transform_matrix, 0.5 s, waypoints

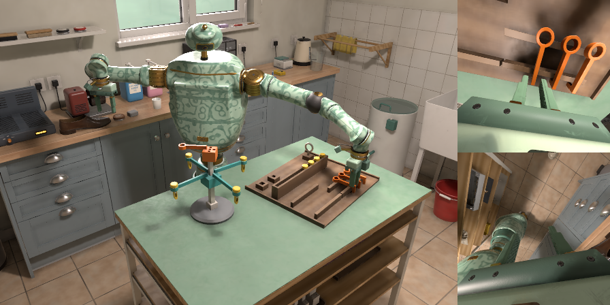R 336 -393 275, -1 0 -100, 1 -100 0, 60. L 379 720 59, 0 0 -100, -86 51 0, 24. Base. Camera 1792 532 904, -86 -21 -47, -23 97 -1
right matrix: 1.000 0.014 -0.014 0.336 0.014 -1.000 -0.003 -0.393 -0.015 0.002 -1.000 0.275; gripper: 0.060
left matrix: -0.507 -0.862 0.001 0.379 -0.862 0.507 -0.002 0.720 0.001 -0.002 -1.000 0.059; gripper: 0.024
base: 0.000 0.000 0.000

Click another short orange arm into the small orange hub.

right matrix: 1.000 0.015 -0.006 0.336 0.015 -1.000 0.002 -0.393 -0.006 -0.002 -1.000 0.275
left matrix: -0.507 -0.862 0.002 0.379 -0.862 0.507 -0.001 0.720 0.000 -0.002 -1.000 0.045; gripper: 0.000
